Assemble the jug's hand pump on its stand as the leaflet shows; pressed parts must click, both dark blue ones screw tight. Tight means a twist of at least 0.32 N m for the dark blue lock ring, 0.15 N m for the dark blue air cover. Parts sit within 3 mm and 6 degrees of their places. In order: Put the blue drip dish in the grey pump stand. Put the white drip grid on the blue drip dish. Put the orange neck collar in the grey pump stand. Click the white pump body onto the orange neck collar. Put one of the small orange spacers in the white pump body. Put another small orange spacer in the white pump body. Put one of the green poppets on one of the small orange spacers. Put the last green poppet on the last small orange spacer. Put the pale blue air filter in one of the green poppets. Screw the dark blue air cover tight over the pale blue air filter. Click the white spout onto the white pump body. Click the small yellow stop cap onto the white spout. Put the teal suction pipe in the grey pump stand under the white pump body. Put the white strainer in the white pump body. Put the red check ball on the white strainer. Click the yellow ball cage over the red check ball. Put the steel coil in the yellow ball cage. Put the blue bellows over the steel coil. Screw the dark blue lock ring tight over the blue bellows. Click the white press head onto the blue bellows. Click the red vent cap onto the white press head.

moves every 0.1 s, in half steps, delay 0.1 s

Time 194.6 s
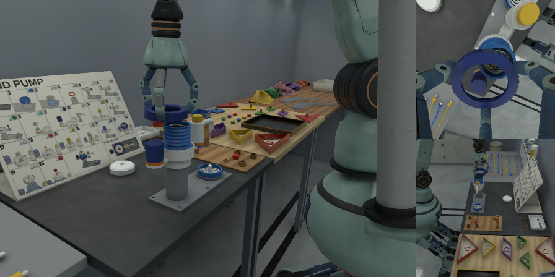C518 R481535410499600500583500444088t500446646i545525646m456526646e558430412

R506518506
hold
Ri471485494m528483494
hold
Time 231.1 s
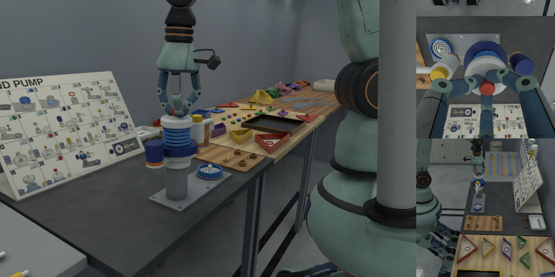C518 R485537413498600500411498454013t500488644i515500644m487510645e560430413

R500500500
hold
R501500498i472495484m523479482
hold
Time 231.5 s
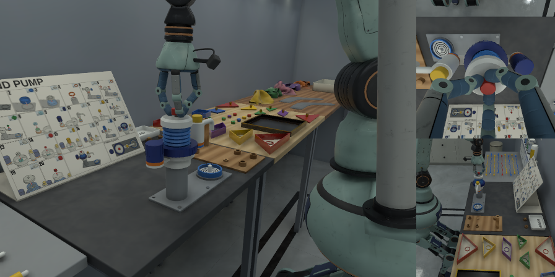C518 R485537413498600500411498454013t500488644i515498643m489513645e560430413

Rt500513493i480493489m518483487
Rt500505498i492499497m507494497
Rt500499500i501501500m499501500
Rt500497500i502502500m497502500
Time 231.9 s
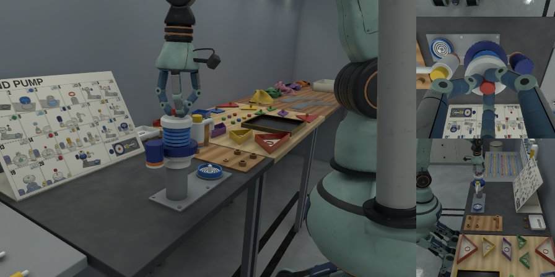C518 R485537413499600500411498454015t500487645i516498644m489513645e560429413

Ri502502500
hold
hold
Rm499501500
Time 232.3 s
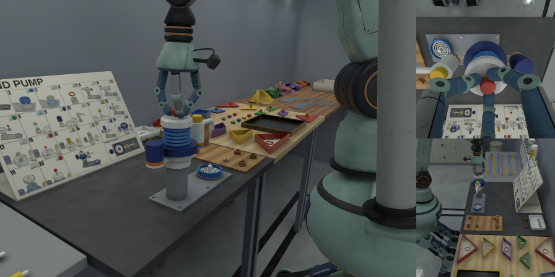C518 R485537413499600500411499454020t500485645i519500644m486514645e560429413

hold
R497490501
R497480501501500498500
R498474499t500498500i500503500m500499500
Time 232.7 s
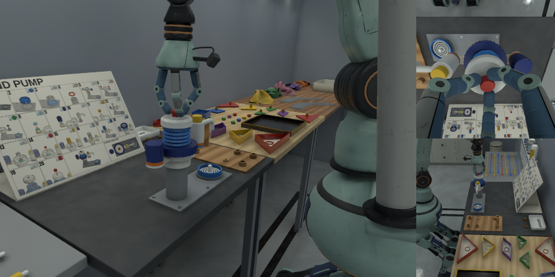C518 R485536413499600500411499454021t500484645i519500644m485515645e561429413

R498476499501500498500t500496501i500507501m498497501
R498486499t500495502i500508502m497497502
Ri501507501m497497501
Ri501504502
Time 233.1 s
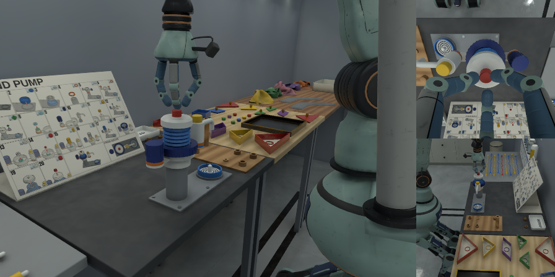C518 R484532413500600500411500454024t500480646i518507646m483512646e562429413

Rt500499500i501503501m499499500
Rt500505500i496500500m503497500
Rt500505500i495498500
Rt500505500m504498500
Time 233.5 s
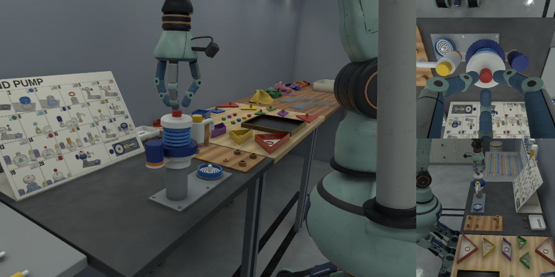C518 R484532413500600500411500454023t500482647i517510646m483510646e562429412

Rt500505500i496498500m504498500
Rt500505500i495498500m504498500
Rt500505500i495498500m504498500
Rt500505500i496497500m504497500
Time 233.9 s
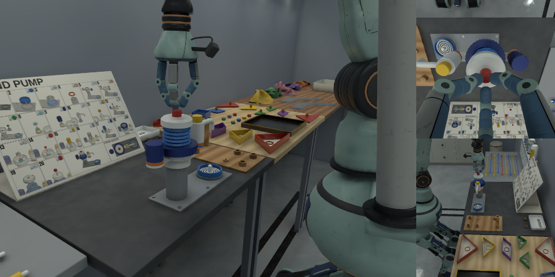C518 R484532413500600500411500454011t500488647i512507647m488507647e562429412

Rt500505500i495497500m504497500
Rt500505500i495497500m504497500
Rt500504500i495497500m505498500
R500502500i495497500m505497500
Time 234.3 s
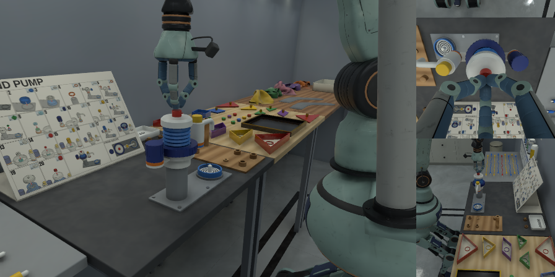C518 R484532413500600500411500454001t500493647i508505647m492505647e562429412

R500512500t500504498i496497497m504498498
R500522500t500506497i493496496m506496496
R500524500i493496496
R500528500t500521487i475485481m524486481
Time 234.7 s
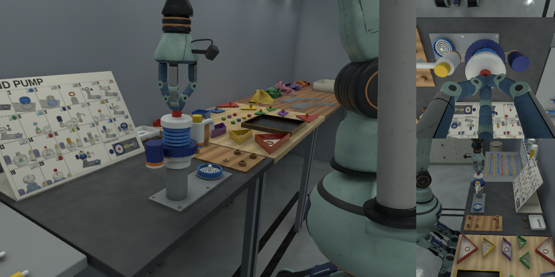C518 R484533413499600500411500454000t500494647i506504647m493504647e561429413

R500528500t500534473i461477458m539478459
Rt500540462i456474441m544474442
R498514499t500539463i457474442m543475443
R498502499t500539464i457474443m543475444
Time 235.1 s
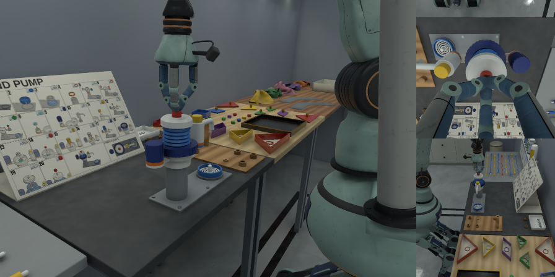C518 R485534413500600500411500454000t500496645i504504646m495504646e561429413

R498494499
R498488499
R500490500
R500496500
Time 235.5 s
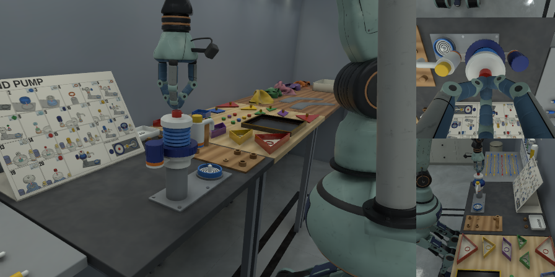C518 R484532413500600500411500454000t500496645i504504646m495504646e561429412

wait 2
Rt500534470i460475451m539476452
Rt500511488i480487479m520488480
Rt500481500i512506499m488507499
Rt500470501i525514501m476515501
hold
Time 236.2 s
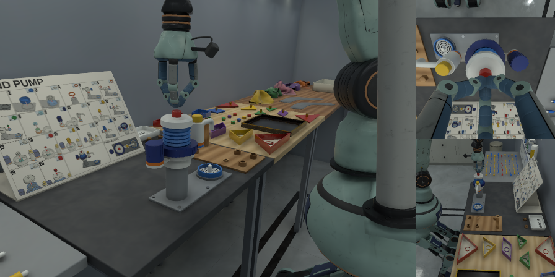C518 R484532413500600500411500454000t500492643i506503643m494503643e562429412

Rm484510503
Rt500496501
Rm498501500
R500490500t500501500
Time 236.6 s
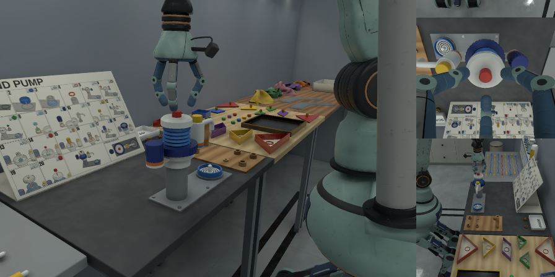C518 R484532413500600500411500454052t500465646i529517646m472517647e562429412

R500472500m500499500
R500448500t500501500i499499500
R500426500
R500422500
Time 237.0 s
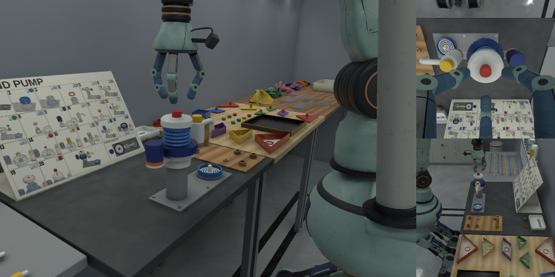C518 R484526413500600500411500454052t500466646i529517646m471517647e564428412

R500440500
R500462500
R500486500
hold
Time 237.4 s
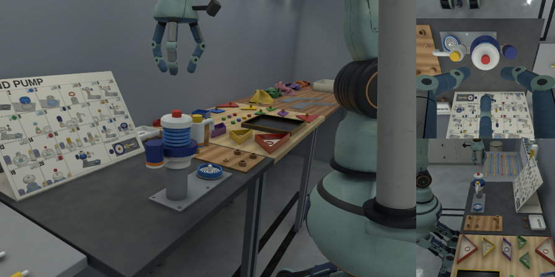C518 R484512413500600500411500454051t500467647i529517646m471517647e569427412

hold
hold
hold
hold
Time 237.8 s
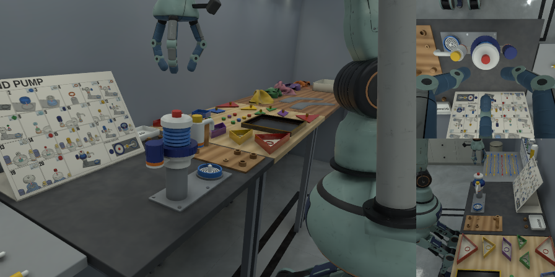C518 R484512413500600500411500454051t500467647i528517646m471517647e569427412

hold
hold
hold
hold
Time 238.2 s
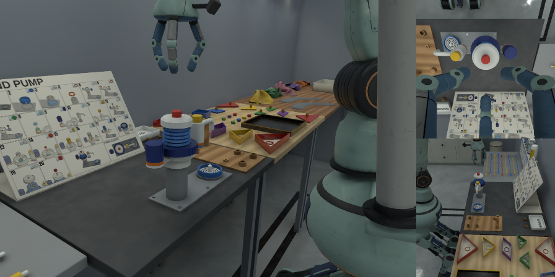C518 R484512413500600500411500454051t500467647i528517646m471517647e569427412

hold
hold
hold
hold
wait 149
done
